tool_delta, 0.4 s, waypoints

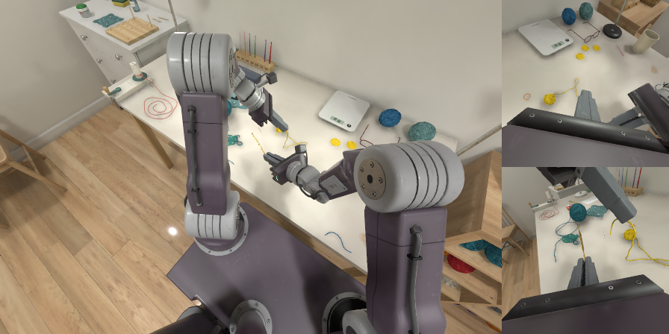R 63 604 406, -48 52 71, 83 0 56, 4. L 116 531 483, 67 74 -3, -3 0 -100, 0. Camera 1417, 0 86 52, 100 0 0

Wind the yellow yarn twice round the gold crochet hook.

R500500500500500500498 L477529466
